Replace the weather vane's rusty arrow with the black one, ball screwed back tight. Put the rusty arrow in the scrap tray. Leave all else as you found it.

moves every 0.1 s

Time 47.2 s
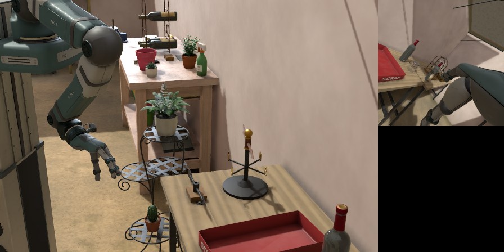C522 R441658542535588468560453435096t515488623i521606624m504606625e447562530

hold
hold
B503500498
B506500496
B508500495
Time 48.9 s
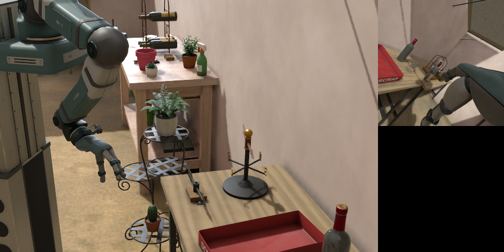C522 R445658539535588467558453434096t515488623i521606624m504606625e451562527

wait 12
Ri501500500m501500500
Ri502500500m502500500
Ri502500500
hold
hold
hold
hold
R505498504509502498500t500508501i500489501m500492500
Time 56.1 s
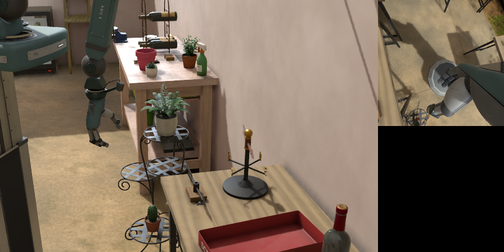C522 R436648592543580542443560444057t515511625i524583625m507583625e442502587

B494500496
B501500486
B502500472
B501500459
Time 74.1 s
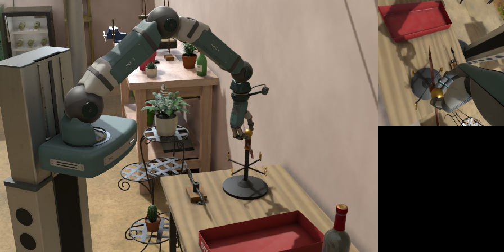C522 R555665638545580540440560447022t515527624i524563625m506566626e481559598

R502502499500484500500t503531488i498485495m500483493
R503502498500479500500t502528490i498486495m500484493
R504502498500476500500t501531488i498485495m499483493
R504502498500474499500t499532487i497484494m499483492
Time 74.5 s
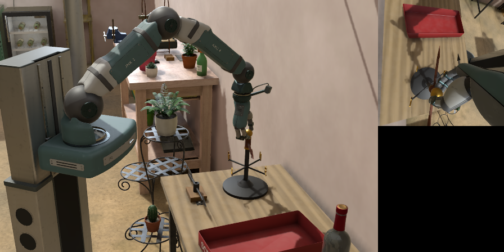C522 R555665638530580552459560431021t520528624i524564625m506564625e482559597

R505502498501474499500t497532487
R504502499500476500500
R504502499500479500500t496532487i499483494m500485493
R503502499500487500500
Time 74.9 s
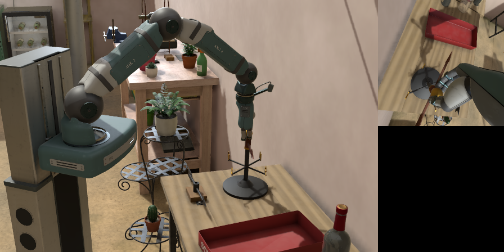C522 R556665638515580558480560423021t520528624i523564625m505564625e483560596

Rt495532487
hold
hold
R502502500500480500500t498531488i498486495
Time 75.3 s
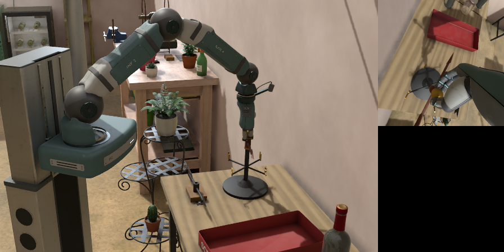C522 R556665638511580559485560421021t516527624i524563625m505565625e483560596

R505501501500461500500t498529489i498487495m501486494
R506501501500448500500t498527490i498488496
R506500503501444499500t498526491i498489496m500487495
R506500504501442499500
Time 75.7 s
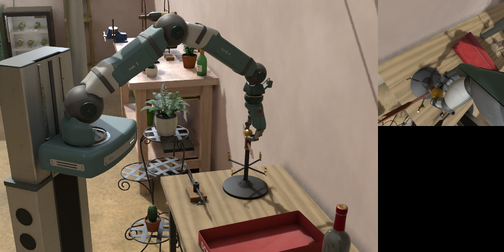C522 R557665638468580551541560432022t515527624i525563625m506565625e487564595

R505500505501441499500t498525491m500487495
R503500505500441499500t499524492
R502500506500442500500
R501500507500442500500i497489496m500488495
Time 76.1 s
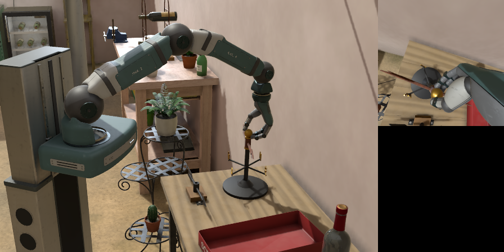C522 R557665639440579511578561485022t515527624i525563625m507565625e491571598

R499500507500442499500
R498500506501442499500m499488496
R497500506500442500500
R496500505500442500500
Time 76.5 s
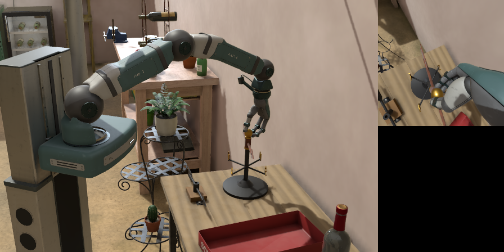C522 R557665641452580464564560548022t515527624i523563625m506565625e492577602

R495500503500442500500
R494500502500441500500
R494500501500441500500
R493500499500442501500
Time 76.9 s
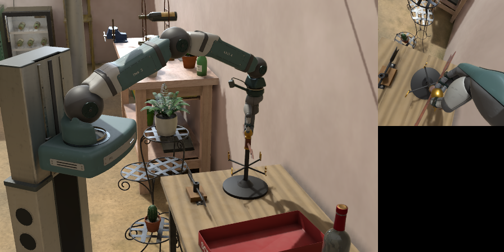C522 R556665641495580440508560580022t516527624i523563625m506565625e489575605

R494500498499442501500
R494500497499441501500
R495500495500442500500
R496500494500442500500t497523492
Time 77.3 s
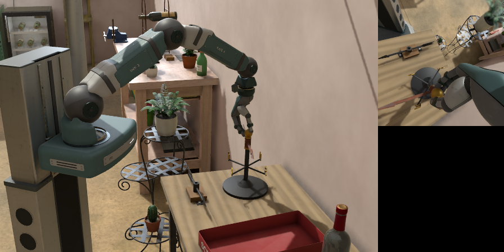C522 R555665640541580456447560559022t516527624i523564625m506565625e485569605

R497500493500442500500
R499500493499442501500
R500500492499442501500
R502500493500445500500
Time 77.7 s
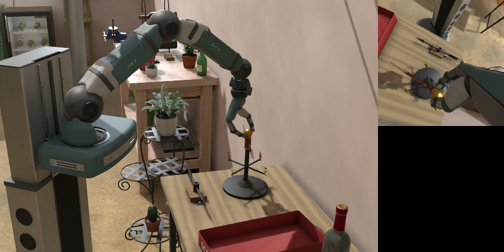C522 R555665639560580499420560501022t516527624i523563625m506565625e482562602

R502500494500451500500
R502500496500469500500
hold
hold
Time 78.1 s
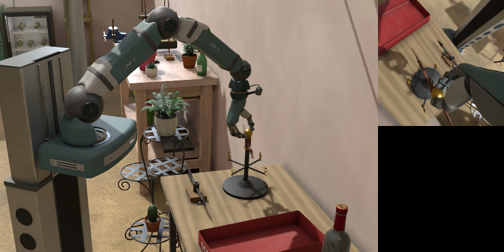C522 R555665639556580521425560472022t515527624i523563625m505565625e481560600

hold
R501500501500502500500t498512497i499494498m501494498
R501500501500503500500t501500500i500499500m500499500
R501500501500504499500t500498500i500502500m500502500
R500500501501507499500t500496500i500504500m499504500
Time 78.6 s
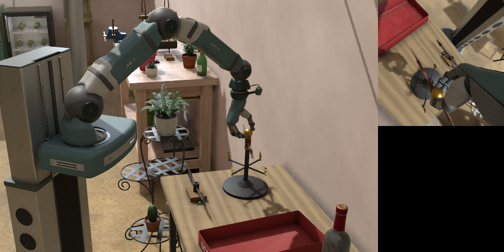C522 R555665639557580519424560474025t516526624i524565626m506566625e481560600

R500500503500523499500t499495500i500506500m500505500
R499500505500542500500t500497500i500506500
R500500507500554500500t500499500i500503500m501502500
R501500507500558500500
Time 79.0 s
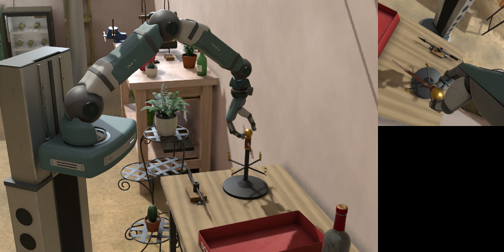C522 R555665640559580489421560514034t515522624i524571626m506571625e482563603

R503500506500559500500t500501500
R504500505500560500500
R506500504500560500500
R507500503500560500500
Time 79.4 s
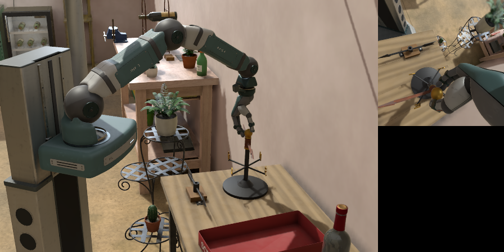C522 R555665641531580448458560568034t515523624i524571626m506571625e486570605

R507500502500560500500
R507500500500560500500
R507500499500560499500
R507500497500560499500
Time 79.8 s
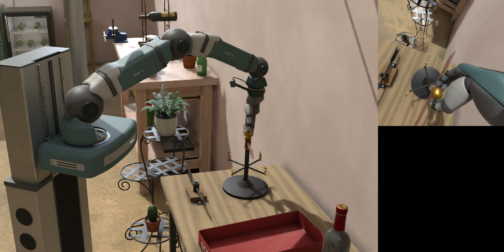C522 R556665641488580441516561578033t515523624i524571626m506571625e490577605

R506500496500560500500
R505500495500559500500
R504500494500560499500
R502500493500560499500
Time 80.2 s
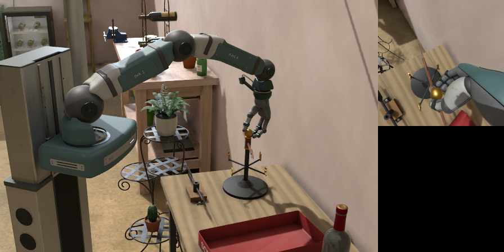C522 R557665640444580476573560531033t515523624i524571626m506571625e492576601

R500499492500560500500
R500499493500560500500
R498500493500560500500
R497500494500559500500
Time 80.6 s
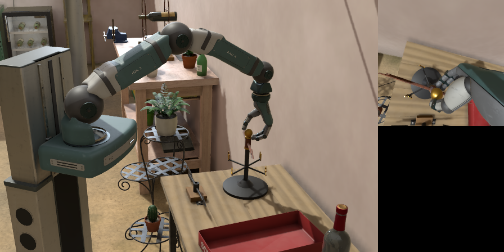C522 R557665639445580526572560465033t515523624i524571626m506571625e490569597

R495500494500560500500
R494500496500560500500
R493500497500559500500
R493499498500559500500
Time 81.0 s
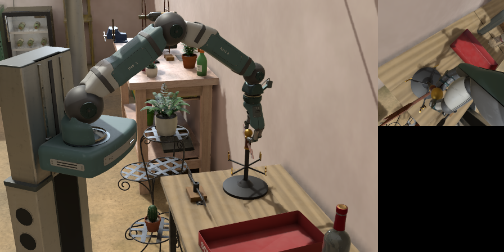C522 R556665638484580558522560423033t515523624i524571626m506571625e485562595

R493500499500560500500
R493500501500560500500
R494500503500557500500
R495499504500551500500
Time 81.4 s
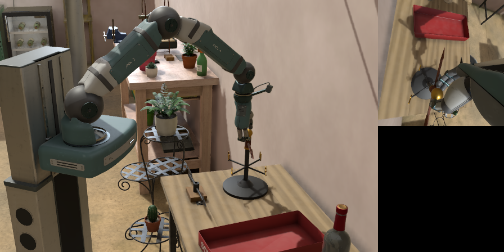C522 R555665638532580551458561433033t515523624i524571626m506571625e482559597

R497500503500533500500
R499500500
hold
hold
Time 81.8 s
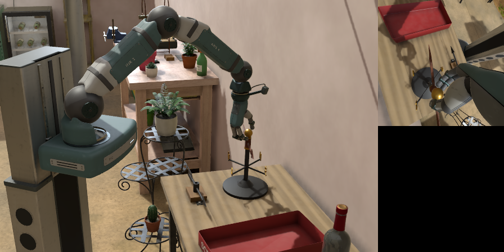C522 R555665639546580540440561448033t515523624i524571626m506571625e481559598

R500500500500499500500t500505500i500494500m500495500
R500500500500497500500
R500500500500496500500i500494500m500495500
R501500499500493500500t500499500i500494500m500499500
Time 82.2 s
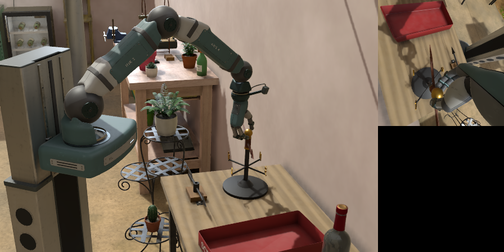C522 R555665639544580541442561446027t516525625i524566626m506568626e481558598

R502500498500479500500t500503499i500498499m500498499
R505500497500461500500t500510498i499496499m500495498
R506500497500448500500t501517496i499494498m500493497
R507500498500442500500t500518495i499492497m500492497
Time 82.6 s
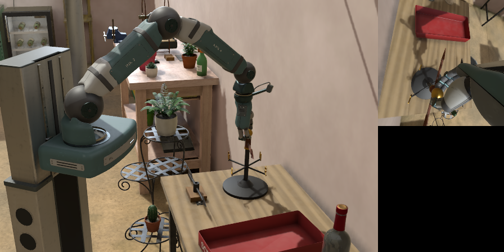C522 R556665638520580557474560425024t516527624i524565626m506567625e482559596

R508500500500441500500i499491497m500491497
R508500501500440500500i499492498
R507500502500439500500
R506500504500439500500
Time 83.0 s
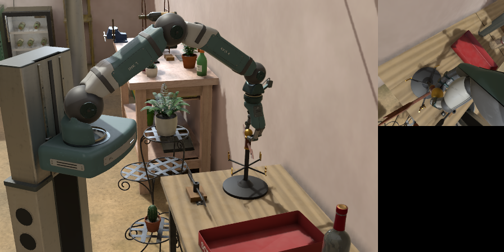C522 R557665639476580555531560426023t516527624i524564625m506567625e487564596

R505500505501440500500
R504500506501440499500
R502500507501440499500
R501500507501440500500
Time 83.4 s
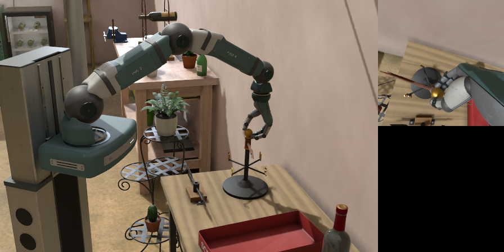C522 R557665639442580518576560475023t516527624i524564625m507566625e491572598

R499500507500439500500
R498500507500440500500
R496500506500440500500
R495500505500440500500
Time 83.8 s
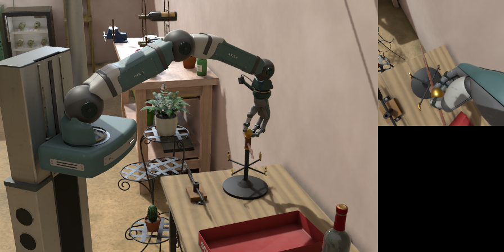C522 R557665640452580463563560548023t517527624i524564625m507566625e492577602

R494500504500439500500
R493500502500440500500
R493500501500440500500
R493500499500440500500
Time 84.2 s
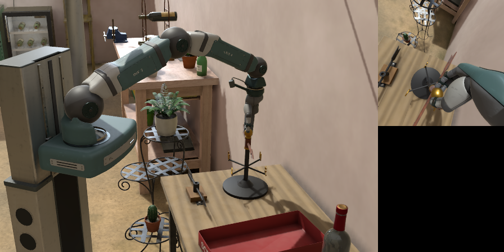C522 R556665641490580441513560579023t517527624i524564625m507566625e489575605

R493500497500440501500
R494500496499439501500
R495500495500440501500
R496500493500440500500
